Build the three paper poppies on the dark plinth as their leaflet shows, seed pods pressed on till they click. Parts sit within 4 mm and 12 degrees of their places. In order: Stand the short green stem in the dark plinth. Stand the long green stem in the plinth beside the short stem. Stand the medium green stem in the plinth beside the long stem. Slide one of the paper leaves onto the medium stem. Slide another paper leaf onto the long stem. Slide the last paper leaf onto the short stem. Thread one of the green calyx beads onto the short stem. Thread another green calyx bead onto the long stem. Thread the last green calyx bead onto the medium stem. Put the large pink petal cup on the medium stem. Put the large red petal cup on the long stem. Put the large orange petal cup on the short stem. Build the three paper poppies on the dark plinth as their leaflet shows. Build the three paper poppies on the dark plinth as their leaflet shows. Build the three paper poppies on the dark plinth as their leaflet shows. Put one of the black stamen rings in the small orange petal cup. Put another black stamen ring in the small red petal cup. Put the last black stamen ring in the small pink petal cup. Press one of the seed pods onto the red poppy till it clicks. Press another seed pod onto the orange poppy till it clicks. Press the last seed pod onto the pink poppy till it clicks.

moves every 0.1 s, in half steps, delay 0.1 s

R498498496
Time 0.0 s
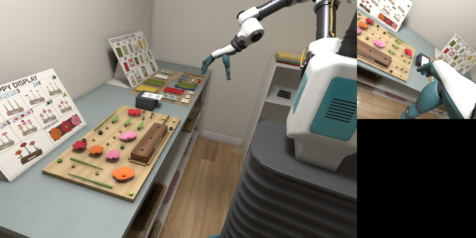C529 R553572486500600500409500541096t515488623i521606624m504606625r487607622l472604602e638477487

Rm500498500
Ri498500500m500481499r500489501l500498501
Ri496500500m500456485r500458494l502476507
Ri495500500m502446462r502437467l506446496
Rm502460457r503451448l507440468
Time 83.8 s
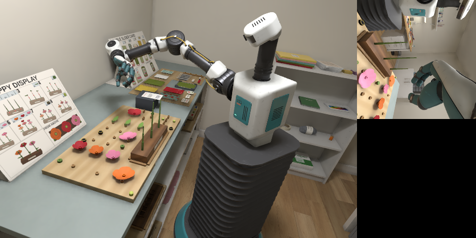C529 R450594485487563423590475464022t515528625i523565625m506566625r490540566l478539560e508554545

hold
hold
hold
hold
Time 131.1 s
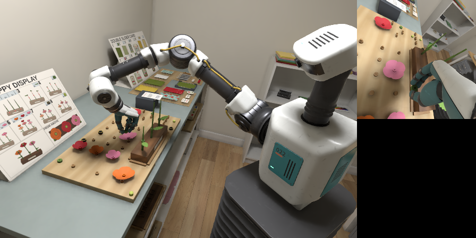C529 R464622439498600499565502576011t515535625i523560625m506561625r490541561l478540555e513544449

R560406467502484498500
R565424462502484498500
R565444460502486498500
R552470468501488496500
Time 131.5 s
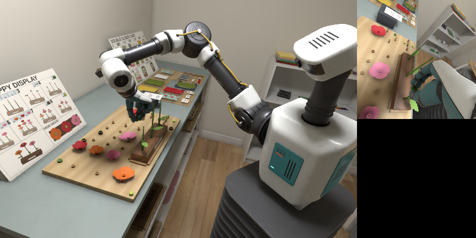C529 R476605432498600500556501583011t515535625i523560625m506561625r490541561l478540555e523534453

R533492479499492496500
R517500489500496498500
hold
hold
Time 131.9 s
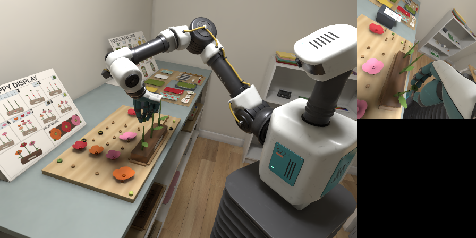C529 R482603429500600500552500586011t515535625i523560625m506561625r490541561l478540555e526530452

R505512495506500499500
R505526493510500501500
R503526495508500501500
R502516498
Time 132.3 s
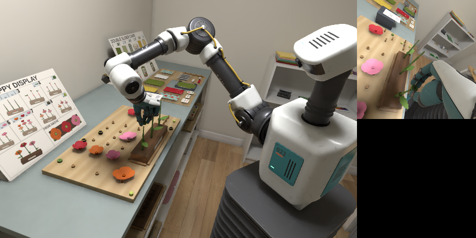C529 R483607428500600505552496585011t515535625i523560625m506561625r490541561l478540555e525530450

R504508501
R504504501
R502502500
R502504498
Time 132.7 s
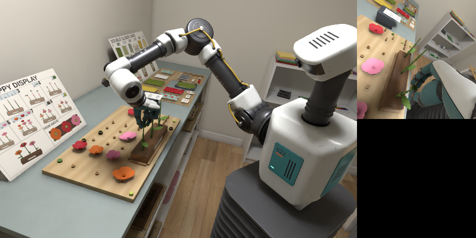C529 R483609428500600505552496585011t515535625i523560625m506561625r490541561l478540555e523531450

hold
hold
hold
hold
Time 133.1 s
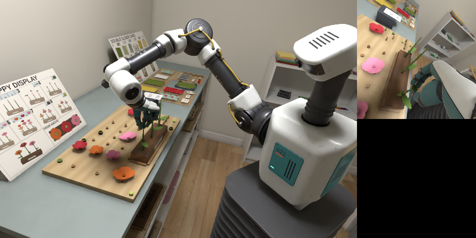C529 R482610428500600505552496585011t515535625i523560625m506561625r490541561l478540555e523531449

R504510499
R504524499
R502532500
R502528500
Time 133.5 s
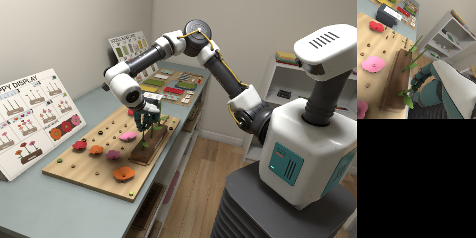C529 R483614428500600505552496585011t515535625i523560625m506561625r490541561l478540555e522532449

R504516499
hold
hold
R502496500
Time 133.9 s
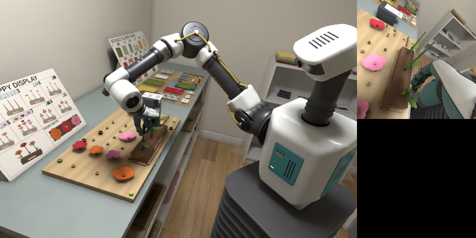C529 R483617428500600505552496585011t515535625i523560625m506561625r490541561l478540555e520533449

Rt500504499
Rt500502500i500499500m500499500
Rt500499500i500501500m500501500
Rt500498500i500503500m500502500
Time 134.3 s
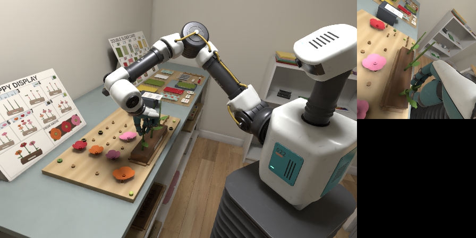C529 R482617428500600505552496585012t515534625i524560626m507562625r490541561l478540555e520533449

Rt500496500i500505500m500504500
Rt500494500i500505500m500505500r500500501l500500501
Ri500503500m500502500r500500502l500500502
hold
